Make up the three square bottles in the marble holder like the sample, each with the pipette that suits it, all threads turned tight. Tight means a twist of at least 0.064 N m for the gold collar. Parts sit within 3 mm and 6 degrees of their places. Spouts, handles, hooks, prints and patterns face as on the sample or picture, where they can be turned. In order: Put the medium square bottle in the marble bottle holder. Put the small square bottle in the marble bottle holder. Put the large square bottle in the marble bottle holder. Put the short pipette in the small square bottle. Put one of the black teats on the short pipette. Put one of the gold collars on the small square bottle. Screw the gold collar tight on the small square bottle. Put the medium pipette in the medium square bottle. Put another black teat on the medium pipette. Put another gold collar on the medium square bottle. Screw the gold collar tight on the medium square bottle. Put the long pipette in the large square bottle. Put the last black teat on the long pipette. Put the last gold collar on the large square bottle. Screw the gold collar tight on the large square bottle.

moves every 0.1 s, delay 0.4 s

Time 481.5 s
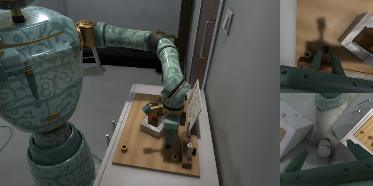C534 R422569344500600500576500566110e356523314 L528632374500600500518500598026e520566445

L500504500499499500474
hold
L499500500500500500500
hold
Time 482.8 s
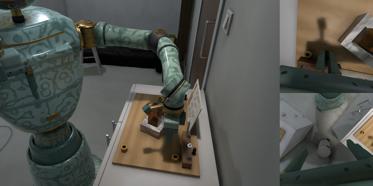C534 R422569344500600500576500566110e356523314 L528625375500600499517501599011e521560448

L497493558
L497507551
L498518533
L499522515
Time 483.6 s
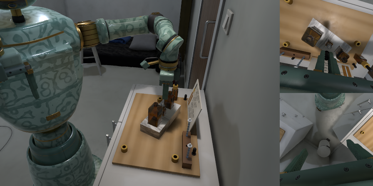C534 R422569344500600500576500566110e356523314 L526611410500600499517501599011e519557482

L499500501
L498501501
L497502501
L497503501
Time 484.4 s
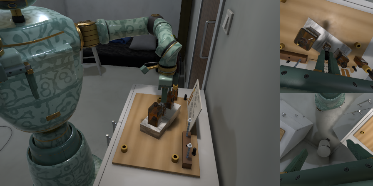C534 R422569344500600500576500566110e356523314 L525614411500600500517500599011e519558483

L500504500
L500504500
L500505500
L499505500
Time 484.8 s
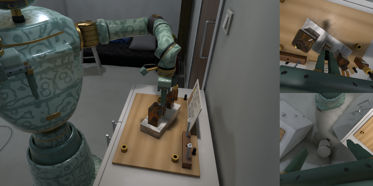C534 R422569344500600500576500566110e356523314 L525616411500600500517500599011e519558483

L499505501
L499507501
L500509501
L500510501
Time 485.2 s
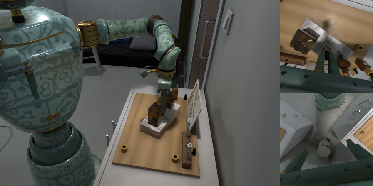C534 R422569344500600500576500566110e356523314 L525618411500600500517500599011e519559483

L500511501
hold
L500511501
hold
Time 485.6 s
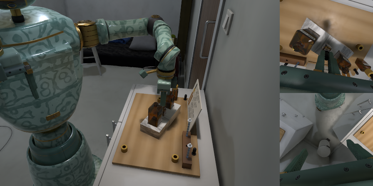C534 R422569344500600500576500566110e356523314 L525618411500600499517501599011e519559483

hold
L500505501
L500501501501500501516
L500500501
L499500501500500500500
L499499500
L500497500
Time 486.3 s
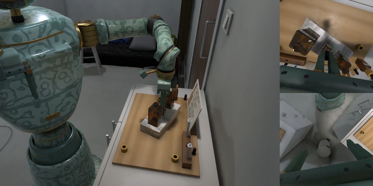C534 R422569344500600500576500566110e356523314 L525618411500600500517500599011e519559483

L500485500
L499472499500500500514
L494464495
L487463487
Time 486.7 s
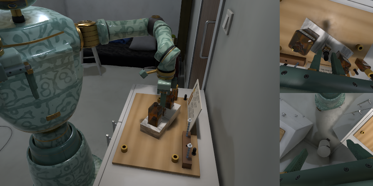C534 R422569344500600500576500566110e356523314 L525618411500600500517500599027e519559483

L475474473
L464489461
L457500455
L456508454
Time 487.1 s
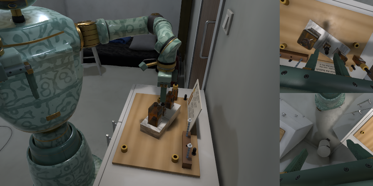C534 R422569344500600500576500566110e356523314 L523606409500600500517500599041e519554480

L458515456
L459521457
L461529460
L467536466
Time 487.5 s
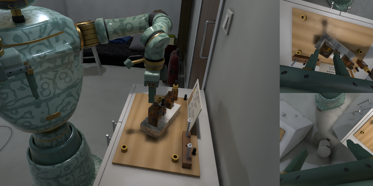C534 R422569344500600500576500566110e356523314 L508602392500600500517500599041e521549460

L479545478
L491549491
L498542498
L500531500
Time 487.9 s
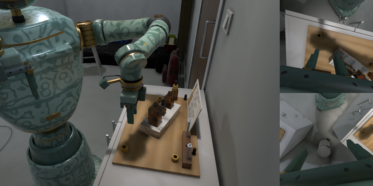C534 R422569344500600500576500566110e356523314 L491613374500600501517499599041e518553438

L500516501
L500505501
hold
hold
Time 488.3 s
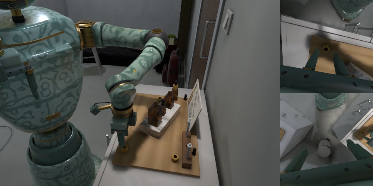C534 R422569344500600500576500566110e356523314 L487631370500600500517500599041e517563434

L500506500
L499512499
L499514499
L500512500
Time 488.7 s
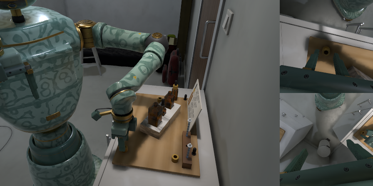C534 R422569344500600500576500566110e356523314 L487634370500600500517500599041e517564434

L500508501
L500504501500500500460
hold
hold
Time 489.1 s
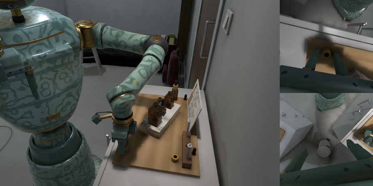C534 R422569344500600500576500566110e356523314 L487639370500600500517500599041e517568433

hold
L499497500
L499486500500499500500
L500472501500497500500
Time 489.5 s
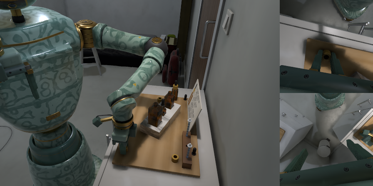C534 R422569344500600500576500566110e356523314 L487640370500600500517500598023e517568433

L501458502500495500500
L504449505500493500500
L515450516501491500500
L526455528501490500500
L533463536501490500500
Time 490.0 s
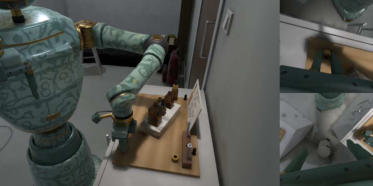C534 R422569344500600500576500566110e356523314 L487632370500600500514500599023e517561435

L537468540501490500500
L539474543501490500500
L540478544501491500500
L541484545501491500500
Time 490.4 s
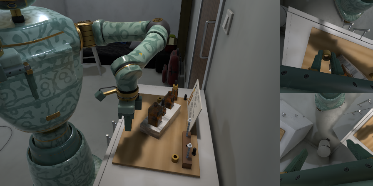C534 R422569344500600500576500566110e356523314 L497610380500600499499501600023e520549449

L541492545501490500500
L534506537501491500500
L525518527501493499500
L514525515500495499500
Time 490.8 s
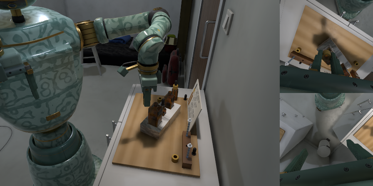C534 R422569344500600500576500566110e356523314 L514600399500600499485501599023e520547471

L504524505500496500500
L500515501
hold
hold
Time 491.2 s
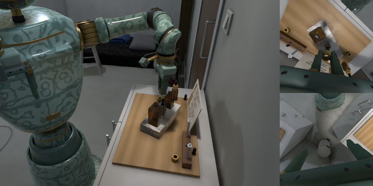C534 R422569344500600500576500566110e356523314 L524605411500600500475500597023e518552483

hold
L500501500
L500503500
L500504501
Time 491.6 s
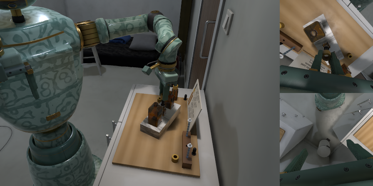C534 R422569344500600500576500566110e356523314 L525610411500600500472500596023e518554483

L500504501
L500505500
L499505500
L499505500
L500505500
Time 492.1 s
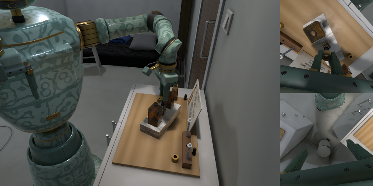C534 R422569344500600500576500566110e356523314 L525612411500600500473500596023e519554483

L500505500
L500505500
L499505501
L499505501
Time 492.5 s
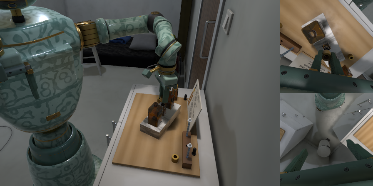C534 R422569344500600500576500566110e356523314 L525614411500600500472500596023e519555483

L500505500
L500505500
L499505500
L499505500
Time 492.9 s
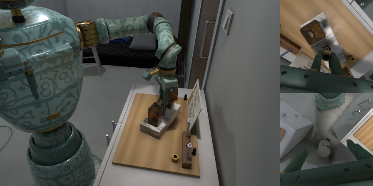C534 R422569344500600500576500566110e356523314 L525616411500600500473500596023e519556483

L500505500
L500505501
L500506501500506499500
L500500500500500500500
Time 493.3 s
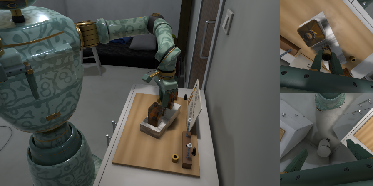C534 R422569344500600500576500566110e356523314 L525619411500600500472500596023e519557482

hold
hold
hold
hold
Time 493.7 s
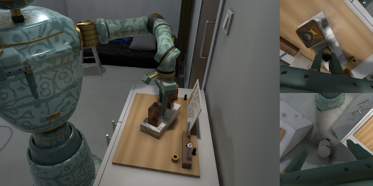C534 R422569344500600500576500566110e356523314 L525619411500600500476500597023e519557482

hold
L500500501500500500510
L500500501500500500505
hold
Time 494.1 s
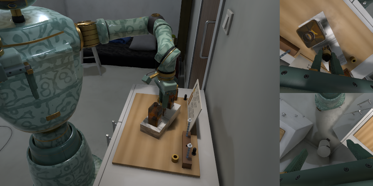C534 R422569344500600500576500566110e356523314 L525619411500600500473500596023e519557482

hold
L500501500
L500503500
L499504500
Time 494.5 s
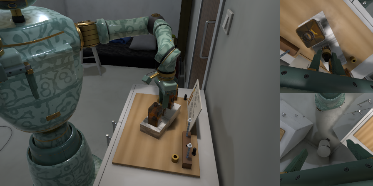C534 R422569344500600500576500566110e356523314 L525619411500600500473500596028e519557482

hold
hold
L500499500500500499472
hold
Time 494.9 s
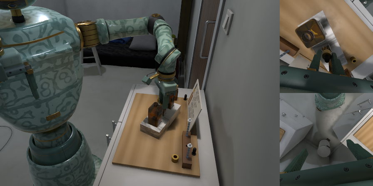C534 R422569344500600500576500566110e356523314 L525621411500600500472500596028e519558482

hold
hold
L500500501500502500500
L500500501500512500500
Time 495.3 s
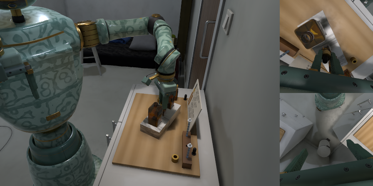C534 R422569344500600500576500566110e356523314 L525621411501600500473500596023e519558482

L500500500500525500500
L500500500500540500500
L500500500500550500500
L500500500500554500500
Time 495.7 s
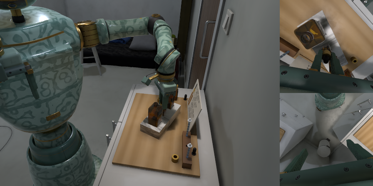C534 R422569344500600500576500566110e356523314 L525621411500600500480500598023e519558482

L500500500500555500500
L500500500500556500500
L500500500499556499500
L500500500499555499500e500501500
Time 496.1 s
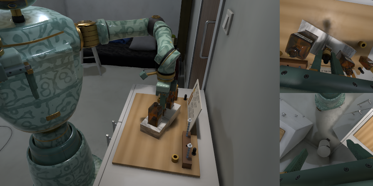C534 R422569344500600500576500566110e356523314 L525621411500600500547500588023e519560482

L500500500500555499500
L500500500500556500500
L500500500500555500500
L500500500499555499500
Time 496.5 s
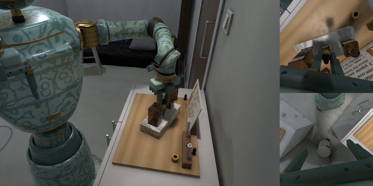C534 R422569344500600500576500566110e356523314 L525621411500600500597500525023e519561483

L500500500499555499500
L500500500499555500500
L500500500500556500500
L499500499499555500500e500501499
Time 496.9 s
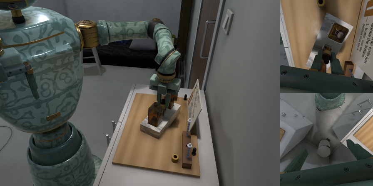C534 R422569344500600500576500566110e356523314 L525621411500600500578500437023e519563483

L499500499499555500500
L499500500499555500500
L499500500499555500500
L499500500499556500500
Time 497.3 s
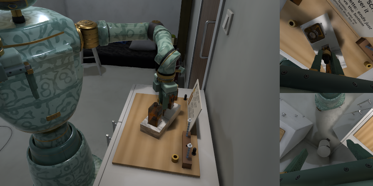C534 R422569344500600500576500566110e356523314 L525621411500600501506501400023e519565483

L499500499499555500500
L499500499499555500500
L499500500500554501500
L499500500500546501500
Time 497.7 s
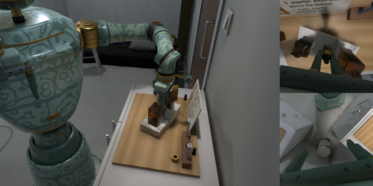C534 R422569344500600500576500566110e356523314 L525621411501600500438501422023e519566483

L499500500499533500510e500498499
L499500500499518500508
hold
hold
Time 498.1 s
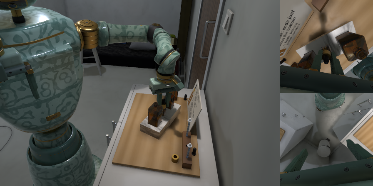C534 R422569344500600500576500566110e356523314 L525621411500600501401501487023e519569483

L500499500500498500500
L500499500500487500500
L500499500500474500500
L500500501500460500500
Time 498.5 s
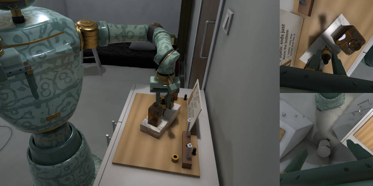C534 R422569344500600500576500566110e356523314 L525622411500600500400500503031e519568483

L499500501500450500500
L499499500500446501500
L500499500500445501500
L500500500500445500500
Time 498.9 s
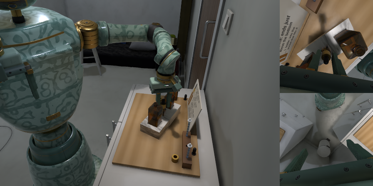C534 R422569344500600500576500566110e356523314 L525622411501600500405500467031e519567483

L500500501501445500500
L500499501500445500500
L499499500500445500500
L499499500500445500500
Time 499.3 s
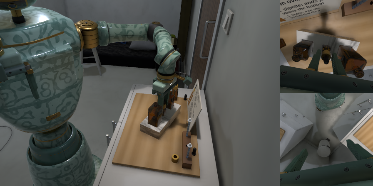C534 R422569344500600500576500566110e356523314 L525622411500600500459500409031e519566483

L500499500500445500500
L500500501500445500500e500493499
L500500500500445500500
L499499500500445501500
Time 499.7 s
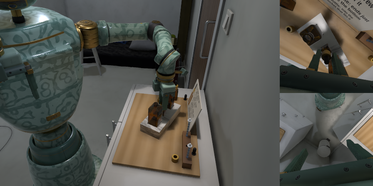C534 R422569344500600500576500566110e356523314 L525621411500600500541499409031e519565483

L499500500500445501500
L500499500500445500500
L500499501501444500500
L500499501500444500500
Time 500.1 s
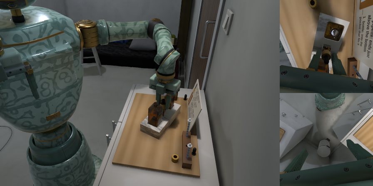C534 R422569344500600500576500566110e356523314 L525621411500600500598500478031e519562483

L500500500500445500500
L499500500500446500500
L499499500500445500500e500493500
L499499500500445500500
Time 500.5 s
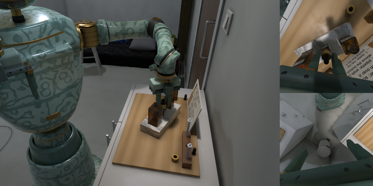C534 R422569344500600500576500566110e356523314 L525621411500600500587500549031e519561483

L500499500500446500500
L500500501500455500500
L500500501500466500500
L500499500499481500500
